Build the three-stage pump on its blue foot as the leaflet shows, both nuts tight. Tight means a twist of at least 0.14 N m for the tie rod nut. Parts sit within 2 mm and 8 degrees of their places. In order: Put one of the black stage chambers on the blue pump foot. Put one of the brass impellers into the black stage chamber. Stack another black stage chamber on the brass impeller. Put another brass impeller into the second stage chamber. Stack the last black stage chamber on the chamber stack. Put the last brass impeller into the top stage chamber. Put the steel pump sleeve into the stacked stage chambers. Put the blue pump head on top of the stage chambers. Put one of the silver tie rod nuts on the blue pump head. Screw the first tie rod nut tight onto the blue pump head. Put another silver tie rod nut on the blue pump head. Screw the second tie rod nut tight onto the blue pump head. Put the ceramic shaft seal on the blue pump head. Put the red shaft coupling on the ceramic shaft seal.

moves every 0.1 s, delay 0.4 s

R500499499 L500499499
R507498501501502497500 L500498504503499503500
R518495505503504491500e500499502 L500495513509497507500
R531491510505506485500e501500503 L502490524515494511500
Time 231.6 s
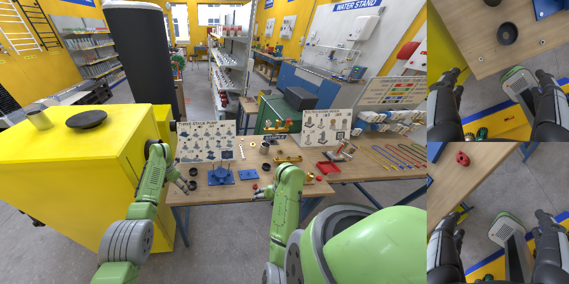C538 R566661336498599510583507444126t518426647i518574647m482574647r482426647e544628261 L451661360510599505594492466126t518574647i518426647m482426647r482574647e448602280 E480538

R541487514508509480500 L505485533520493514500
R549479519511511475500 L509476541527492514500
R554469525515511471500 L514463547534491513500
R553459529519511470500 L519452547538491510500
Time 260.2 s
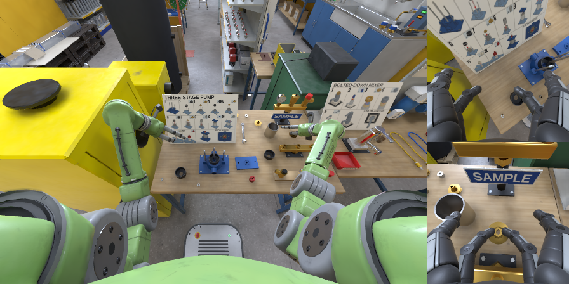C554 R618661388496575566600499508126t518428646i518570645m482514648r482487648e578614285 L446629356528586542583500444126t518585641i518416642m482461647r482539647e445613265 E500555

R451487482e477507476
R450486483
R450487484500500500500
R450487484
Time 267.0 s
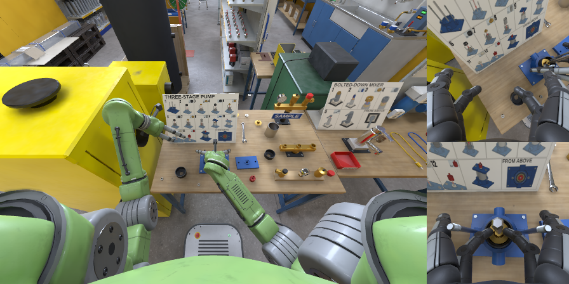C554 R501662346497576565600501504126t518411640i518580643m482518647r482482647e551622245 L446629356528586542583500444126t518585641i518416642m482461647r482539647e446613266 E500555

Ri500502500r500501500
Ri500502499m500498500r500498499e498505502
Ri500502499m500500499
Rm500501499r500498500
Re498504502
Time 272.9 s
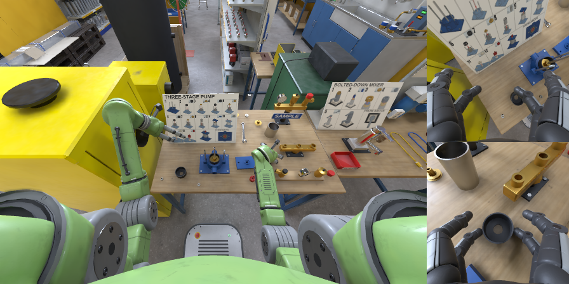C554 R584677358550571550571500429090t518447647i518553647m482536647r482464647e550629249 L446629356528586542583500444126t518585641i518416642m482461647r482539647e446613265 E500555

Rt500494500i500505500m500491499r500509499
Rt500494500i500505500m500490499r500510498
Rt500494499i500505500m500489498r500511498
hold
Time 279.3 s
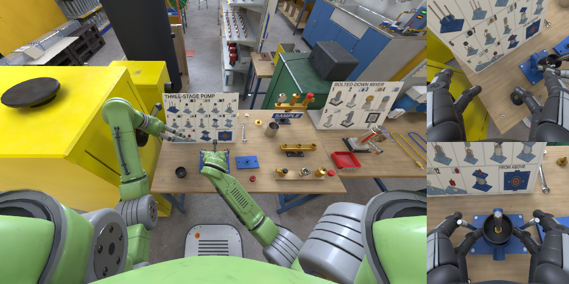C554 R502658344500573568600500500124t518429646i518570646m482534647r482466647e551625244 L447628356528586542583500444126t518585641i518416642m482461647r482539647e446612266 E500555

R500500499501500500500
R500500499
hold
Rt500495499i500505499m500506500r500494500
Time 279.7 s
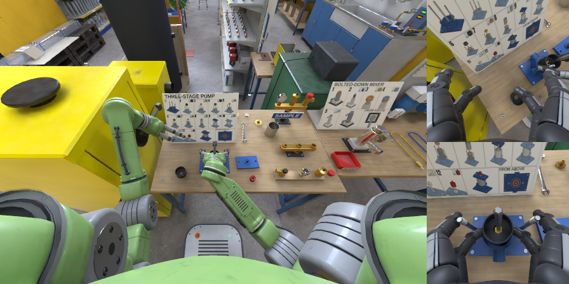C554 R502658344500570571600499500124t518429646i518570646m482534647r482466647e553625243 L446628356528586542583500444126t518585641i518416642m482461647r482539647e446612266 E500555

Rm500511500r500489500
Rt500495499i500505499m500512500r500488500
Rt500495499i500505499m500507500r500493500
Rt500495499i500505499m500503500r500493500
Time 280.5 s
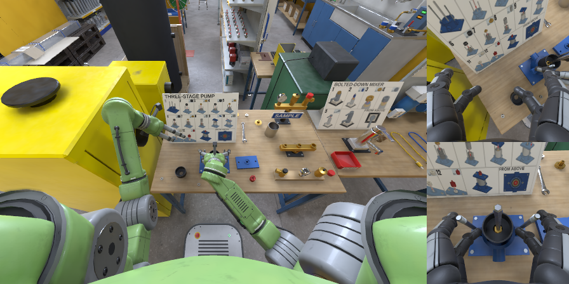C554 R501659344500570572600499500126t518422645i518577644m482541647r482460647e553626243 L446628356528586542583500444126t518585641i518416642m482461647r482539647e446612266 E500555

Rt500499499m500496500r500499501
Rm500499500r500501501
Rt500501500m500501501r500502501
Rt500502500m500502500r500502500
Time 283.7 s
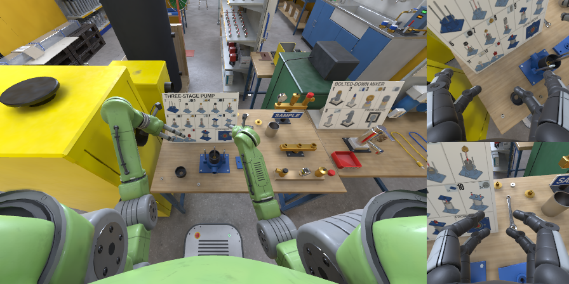C554 R537647377508565575599500490045t518472647i518533647m482523647r482477647e548625255 L446627356528586542583500444126t518585641i518416642m482461647r482539647e446612266 E500555

R533503541500508500500m500503501r500497501
R532504541501508499500i500500501
R531505540502507499500
R530508539501507500500
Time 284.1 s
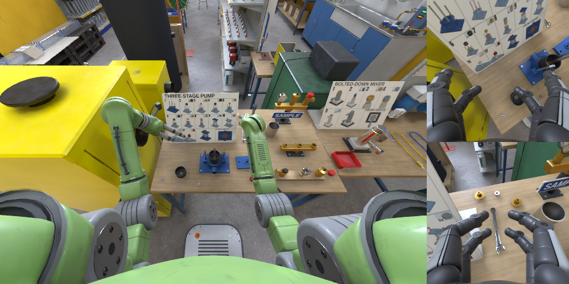C554 R553649395517566573597500477029t518479646i518524646m482518645r482482645e548622272 L446627356528586542583500444126t518585641i518416642m482461647r482539647e446612265 E500555

R528512536501506500500
R523520525501504500500
R517526514
R514523508
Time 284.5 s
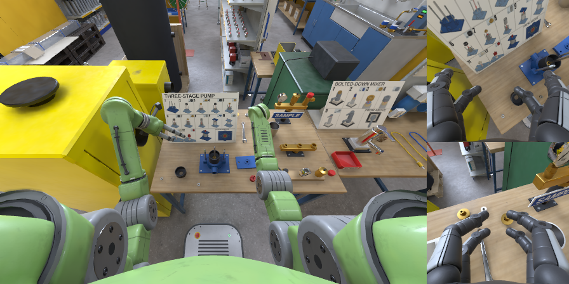C554 R567652413525566571594499467030t518477647i518523646m482523647r482478647e550617289 L446627356528586542583500444126t518585641i518416642m482461647r482539647e446612265 E500555

R512515506
R507507503
R502501501
hold
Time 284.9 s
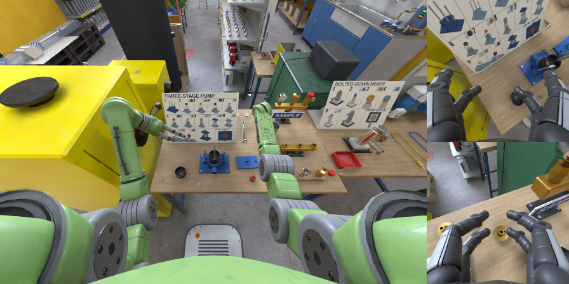C554 R577661423529566569592500462030t518477647i518523646m482523647r482478647e553612302 L446627356528586542583500444126t518585641i518416642m482461647r482539647e446612265 E500555

hold
hold
hold
hold
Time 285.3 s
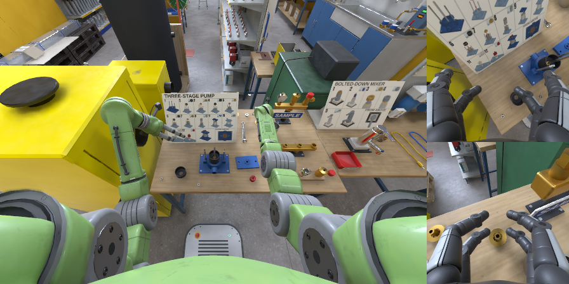C554 R580664425529566570592500462030t518477647i518523646m482523647r482478647e555611305 L446627356528586542583500444126t518585641i518416642m482461647r482539647e446612265 E500555

hold
R500507499496494501500e505486507 Le500495500
R501514500492489502500e510481513
R501516500492487503500
R501518500492488503500
R500515500495492502500
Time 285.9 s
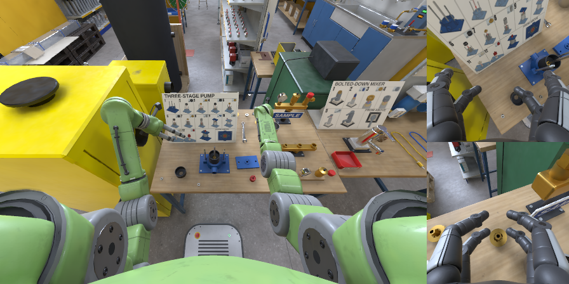C554 R580664425529566570592500462030t518477647i518523646m482523647r482478647e555611305 L446627356528586542583500444126t518585641i518416642m482461647r482539647e446612265 E500555

R500515498
R499509497
hold
R500498498
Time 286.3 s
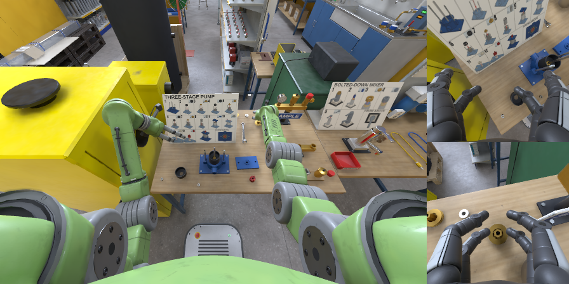C554 R579674426514575565598499480030t518477647i518523646m482523647r482477647e559606311 L446629356528586542583500444126t518585641i518416642m482461647r482539647e446613264 E500555

hold
Rm500492500r500508500
Rm500493501r500507501
Rm500493501r500507501
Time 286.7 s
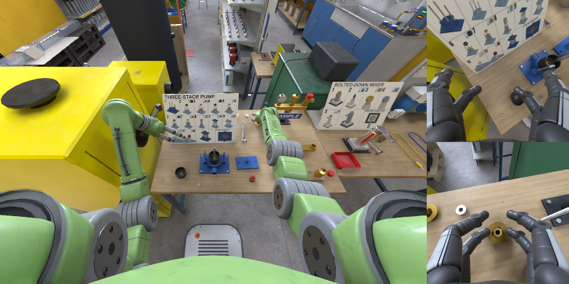C554 R579677426513575564598500481030t518477647i518523646m482523647r482477647e560605313 L446629356528586542583500444126t518585641i518416642m482461647r482539647e446613264 E500555

Rm500491500r500508500
Rm500493499r500508499
Rm500494499
Rm500491497r500510497
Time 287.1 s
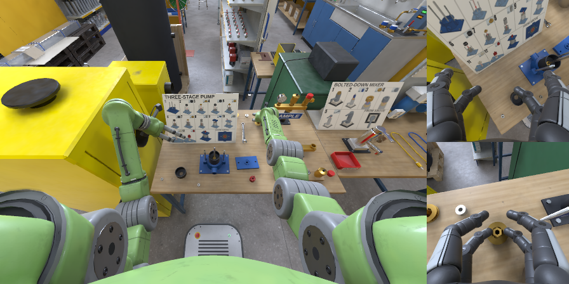C554 R580677426513575564598500481030t518477647i518523646m482518647r482482647e560605313 L446629356528586542583500444126t518585641i518416642m482461647r482539647e446613264 E500555

Rm500487495r500513495
Rm500486494r500514494
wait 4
R499498498
hold
hold
hold
R498485498
R496473496
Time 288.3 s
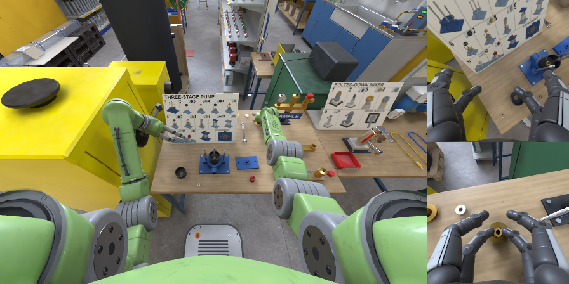C554 R580677426513575564598500481030t518477647i518523646m482513648r482487648e560605312 L446629356528586542583500444126t518585641i518416642m482461647r482539647e446613264 E500555

R487469491500499500500
R478469485500498500500
R476465480500497500500
R477463477500497500500
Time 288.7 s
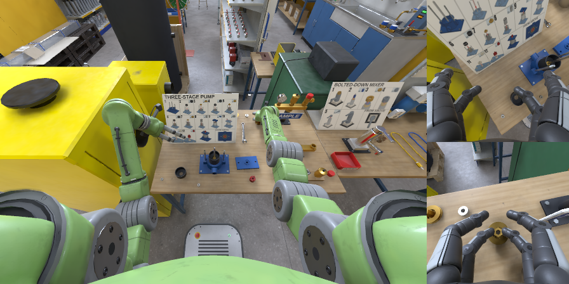C554 R579673425513575565598500481030t518477647i518523646m482513648r482487648e560605311 L446629355528586541583500444126t518585641i518416642m482461647r482539647e446613264 E500555

R474470472500497500500
R469479467499497500500
R466485464499498500500
R466485463500498500500
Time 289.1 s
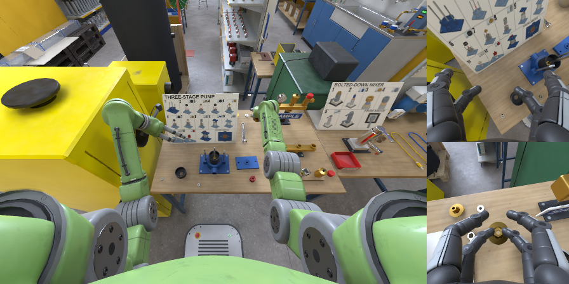C554 R570659419511575565599500484030t518477647i518523646m482513648r482487648e556607302 L446629356528586541583500444126t518585641i518416642m482461647r482539647e446613264 E500555

R466486462500497500500
R466486462499497500500
R466486463499498500500e492506472 Le500499501
R466486463499498500500
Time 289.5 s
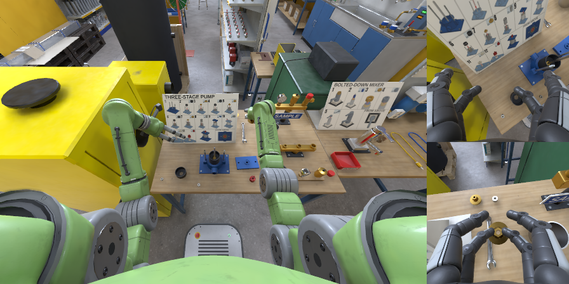C554 R557650405508575566599500488030t518477647i518523646m482513648r482487648e551611289 L446629356528586541583500444126t518585641i518416642m482461647r482539647e446613265 E500555

R466487463499497500500
R466487463
R466486463499498500500
R466486462499497500500
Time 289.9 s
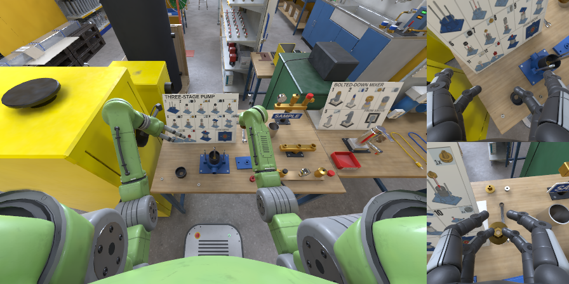C554 R543644389506575566600499491030t518477647i518523646m482513648r482487648e547613274 L446628356528586541582500443126t518585641i518416642m482461647r482539647e446612265 E500555

R466486462
R465486463500498500500
R466486463500497500500
R466487463499497500500
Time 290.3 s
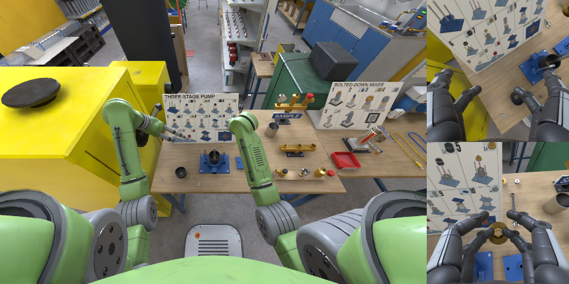C554 R528638373504575566600499495030t518477647i518523646m482513648r482487648e546613262 L446628356528586541583500443126t518585641i518416642m482461647r482539647e446612265 E500555

R468487465499498500500
R471489468499498500500
R479495475
R486499484
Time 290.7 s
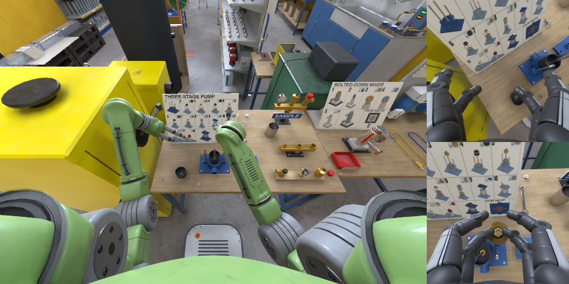C554 R513632358502575567600499499030t518477647i518523646m482513648r482487648e546612253 L447628356528586542583500444126t518585641i518416642m482461647r482539647e446612265 E500555

R493501491499499501500
hold
hold
hold
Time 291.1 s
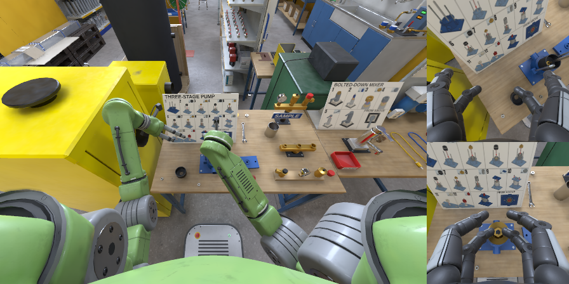C554 R502629346501575566600498501030t518477647i518523646m482513648r482487648e547611249 L447628356528586542583500444126t518585641i518416642m482461647r482539647e446612265 E500555

R500499499
hold
hold
hold
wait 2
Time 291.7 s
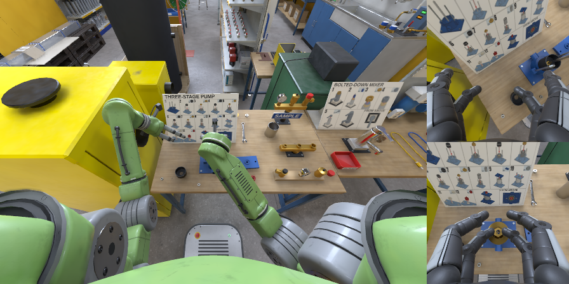C554 R501629345500576566600499502030t518477647i518523646m482513648r482487648e547611249 L446628356528586542583500444126t518585641i518416642m482461647r482539647e446612265 E500555

R501500499
hold
R501500499
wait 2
Rt500488500i500510500m500495498r500505498
Rt500477501i500515502m500491497r500508497
Rt500478501i500515502m500488496r500511496
Rt500479500i500515501m500487495r500514495
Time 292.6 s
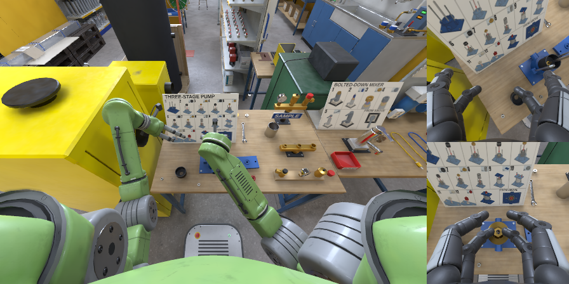C554 R501629345500576566600499502030t518477647i518523646m482513648r482487648e547611249 L446628356528586542583500444126t518585641i518416642m482461647r482539647e446612265 E500555

Rt500485499i500515500m500486494
Rt500487499i500515499
Rt500491500i500515499
Rt500493500i500515498
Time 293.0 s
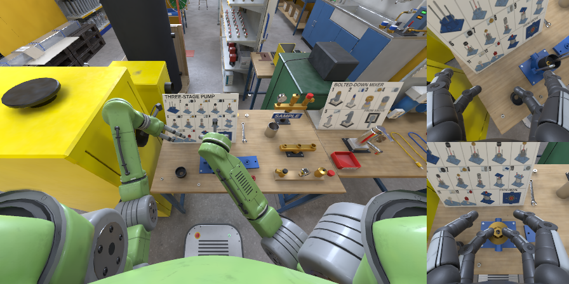C554 R501629345500576566600499502065t518456648i518537648m482513648r482486648e547611249 L446628356528586542583500444126t518585641i518416642m482461647r482539647e446612265 E500555

Rt500494500i500513498
Rt500493499i500510498
hold
hold
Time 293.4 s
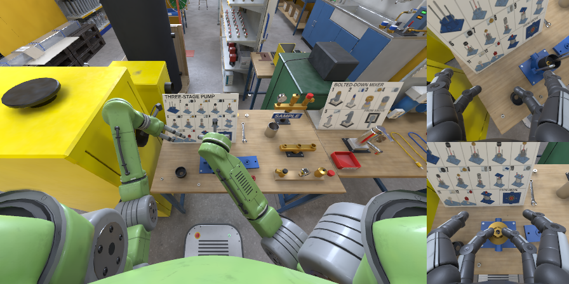C554 R501629345500576566600499502099t518440647i518554648m482513648r482486648e547611249 L446628356528586542583500444126t518585641i518416642m482461647r482539647e446612265 E500555

R502502502499501501500e498503502
R503505504498501503500
R502507504
R501507501499501501500
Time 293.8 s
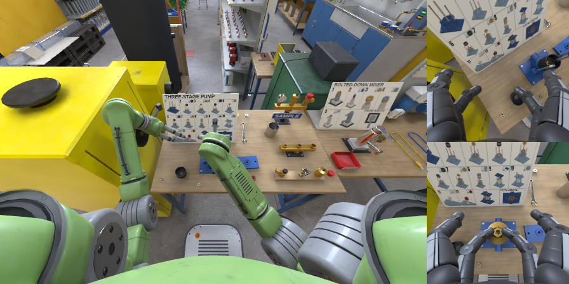C554 R501629345500576566600499502117t518433646i518566646m482513648r482486648e547611249 L446628356528586542583500444126t518585641i518416642m482461647r482539647e446612265 E500555

R501507499
R501507498
R501510499
R500515499
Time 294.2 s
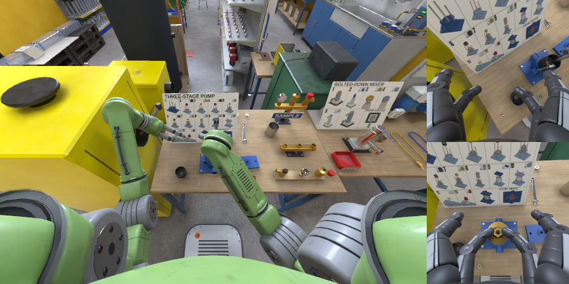C554 R502631346498577564600502501118t518432646i518566646m482513648r482486648e547611250 L447628356528586542583500444126t518585641i518416642m482461647r482539647e446612265 E500555

R500521499
R501526499
R501529499
R501528499
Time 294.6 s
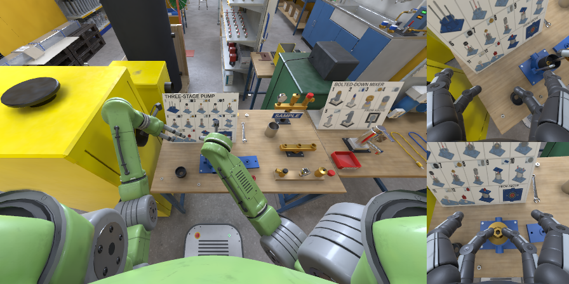C554 R502635346499577564600502500118t518432646i518566646m482513647r482486648e547612249 L447628356528586542583500444126t518585641i518416642m482461647r482539647e446612265 E500555

R500524499
R500519499
R501514499
R501509499
